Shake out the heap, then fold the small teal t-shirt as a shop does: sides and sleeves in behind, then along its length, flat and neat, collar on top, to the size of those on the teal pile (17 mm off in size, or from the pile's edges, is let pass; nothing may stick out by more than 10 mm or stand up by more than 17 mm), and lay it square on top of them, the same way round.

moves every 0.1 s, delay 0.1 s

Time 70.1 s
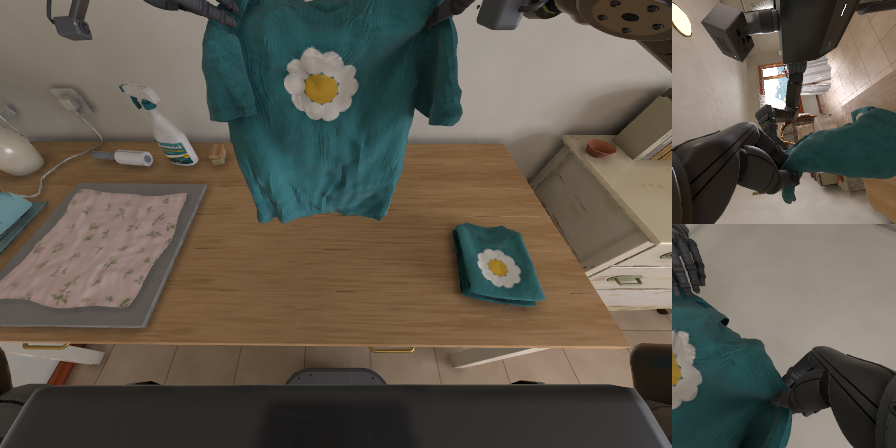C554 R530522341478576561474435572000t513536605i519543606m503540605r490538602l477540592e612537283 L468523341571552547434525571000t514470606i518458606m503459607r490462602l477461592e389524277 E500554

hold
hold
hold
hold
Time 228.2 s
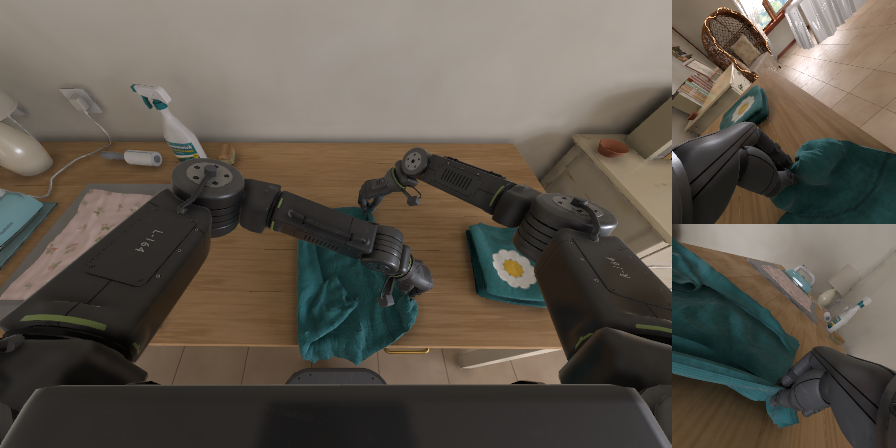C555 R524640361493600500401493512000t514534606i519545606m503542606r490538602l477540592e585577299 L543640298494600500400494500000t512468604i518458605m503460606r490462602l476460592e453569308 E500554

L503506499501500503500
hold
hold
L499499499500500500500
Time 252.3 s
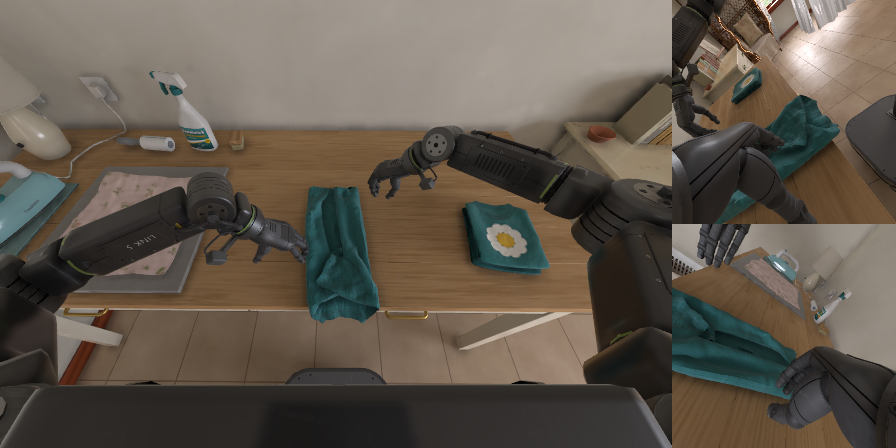C555 R532620358500600500407500536020t512523605i518555605m503555606r490556602l476558592e599565294 L470618309486599498402486488081t513511603i518413605m503410605r490410602l476412586e389580274 E500554

hold
L500500499
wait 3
L500500499
hold
hold
L502500498500501499500
L507498495500503496500
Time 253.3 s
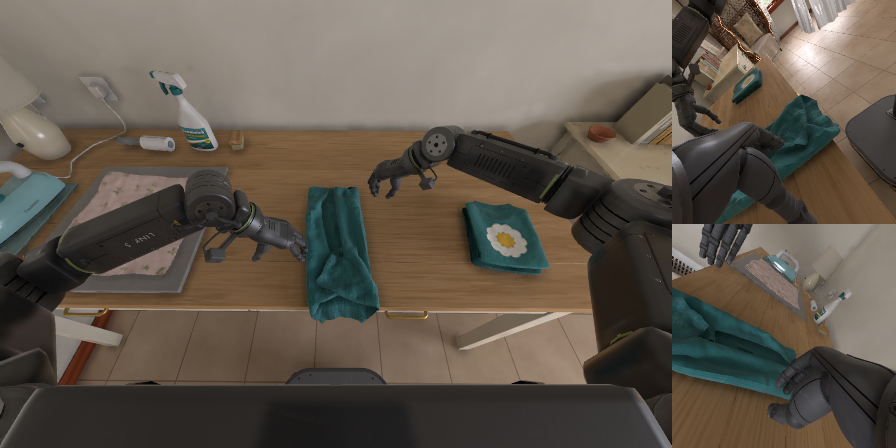C555 R532620358500600500407500536020t512523605i518555605m503555606r490556602l476558592e599565294 L470618310486599498402486488081t513511603i518413605m503410605r490410602l476412586e389579274 E500554

L517495490499507488500
L530488485498511478500
L543479480498514467500
L552467479500514457500e504517491
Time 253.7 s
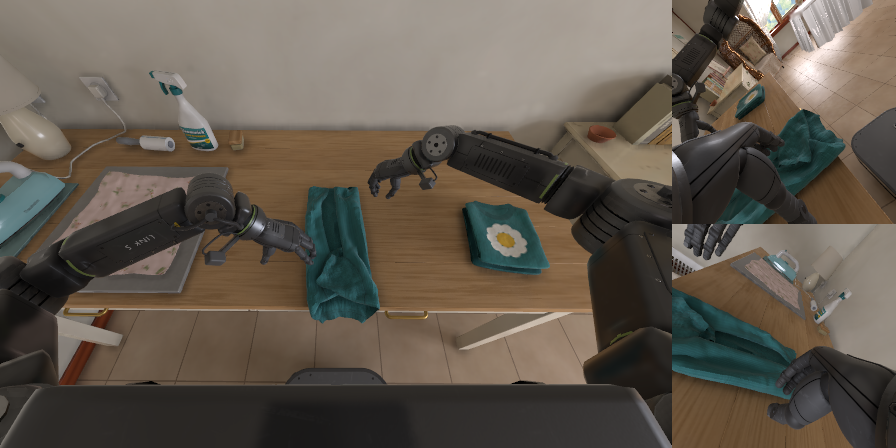C555 R532620358500600500407500536020t512523605i518555605m503555606r490556602l476558592e599565294 L477616307501600497400501497081t513511603i518413605m503410605r490410602l476412586e389581273 E500554

L555453483502509448500e504521487
L551439493505501441500e504523483
L539430510506488438500e505527478
L521428531506473440500e506529474
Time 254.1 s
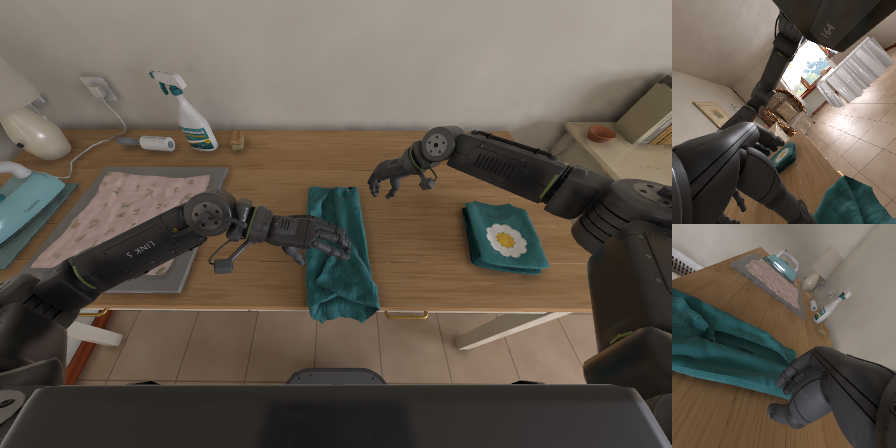C555 R532620358500600500407500536020t512523605i518555605m503555606r490556602l476558592e599565294 L496599302556583497417556507081t513511603i518413605m503410605r490410602l476412586e390587270 E500554

L500437553504458447500e507530472
L478457569501447460500e509530471
L461485575495440477500e511530471
L450515569487440494500e513529471
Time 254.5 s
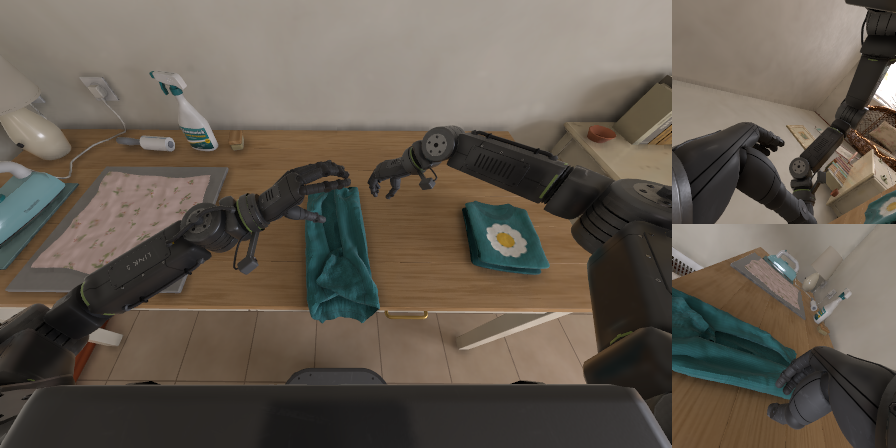C555 R532620358500600500407500536020t512523605i518555605m503555606r490556602l476558592e599565294 L497578320585539535464592484081t513511603i518413605m503410605r490410602l476412586e392595262 E500554

L446543553479446509500e514527471
L448564532472457520500e514524472
L455575509468469527500e513520473
L464576490466481529500e511517476
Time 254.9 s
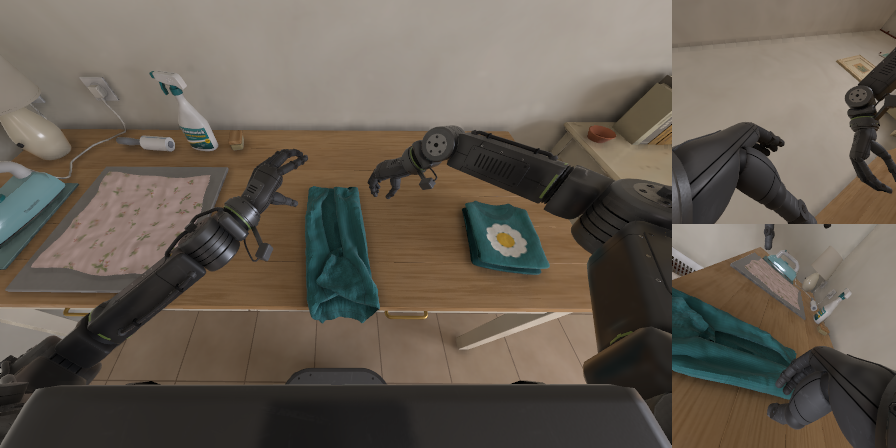C555 R532620358500600500407500536020t512523605i518555605m503555606r490556602l476558592e599565294 L479592339550557565477581446081t513511603i518413605m503410605r490410602l476412586e396604252 E500554

L473569477468491527500e510513479
L480557471472499523500e508510483
L487543472478503518500e506508488
L492527479485503512500e504505493
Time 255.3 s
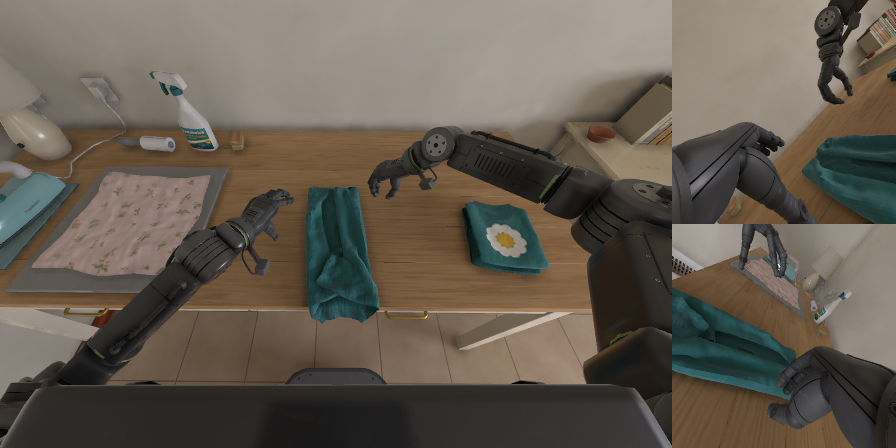C555 R532620358500600500407500536020t512523605i518555605m503555606r490556602l476558592e599565294 L469615332522587543465549420081t513511603i518413605m503410605r490410602l476412586e399609244 E500554

L496514487491502506500e503503498
hold
hold
hold
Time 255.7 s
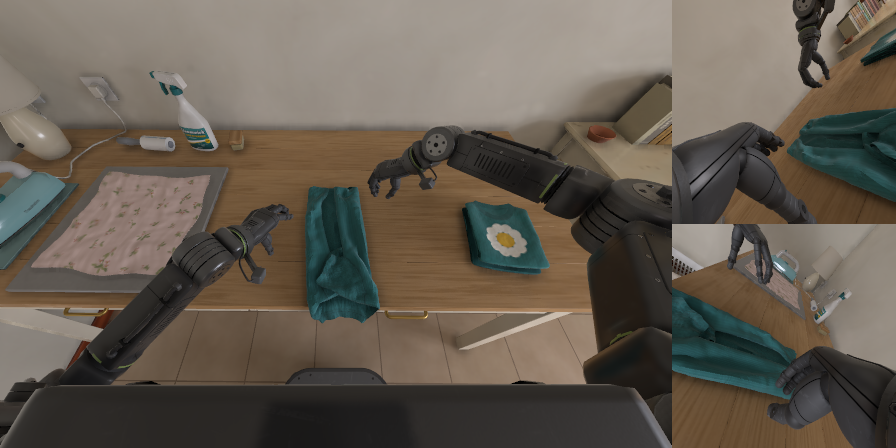C555 R532620359500600500407500536020t512523605i518555605m503555606r490556602l476558592e599565294 L467620327517593533460537416081t513511603i518413605m503410605r490410602l476412586e400610242 E500554

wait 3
L500499499
hold
hold
L500499499t502499501i500497499
Lt523485502i501490496m500495499r500498500l500499500
Lt545460494i502481490m500485497r499491497l499497498
Lt546437477i504472480m500473490r497480491l496493495
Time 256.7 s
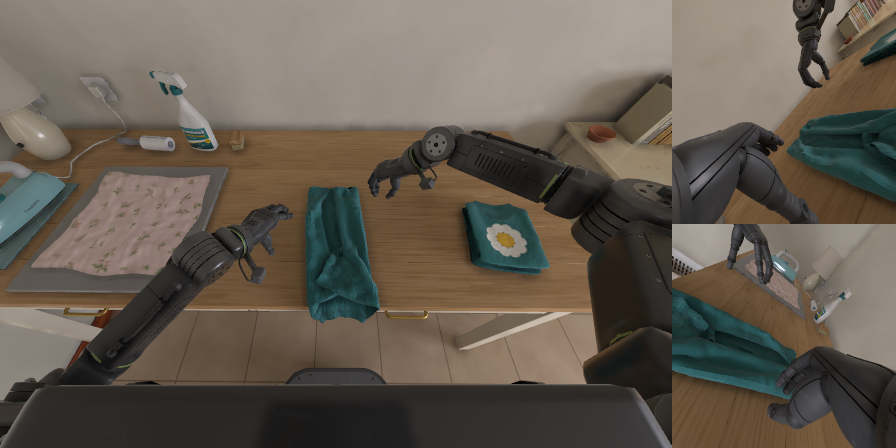C555 R532620359500600500407500536020t512523605i518555605m503555606r490556602l476558592e599565294 L467620327517593533460537416081t520507605i518409603m503409605r490409602l476413586e400610242 E500554

Lt519426463i504476480m501473487r497477486l492487489
Lt492441466i502487487m501479485r497484488l492488489
Lt482466480i501496495m500490491r498491492l494491491
Lt485486493m500494494r499493493
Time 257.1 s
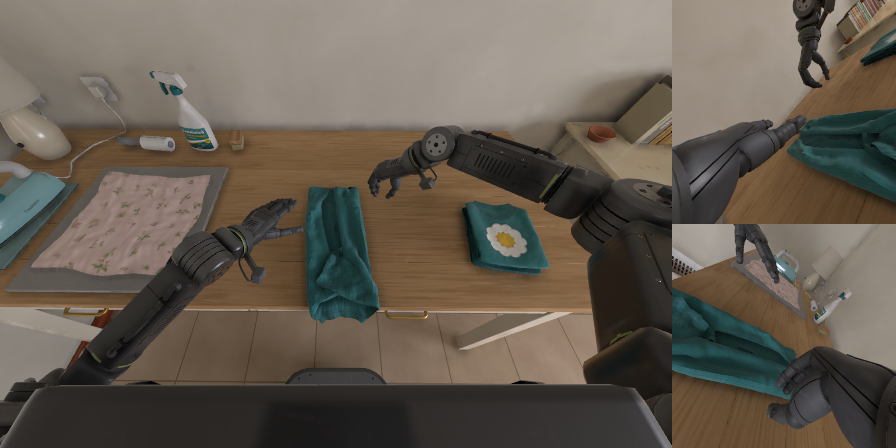C555 R532620359500600500407500536020t512523605i518555605m503555606r490556602l476558592e599565294 L467620327517593533460537416036t563427570i522380583m504377592r486386589l470403579e400610242 E500554

Lt492495498
L502500502l500500499
L506503508501498500500
L510507516502496500500
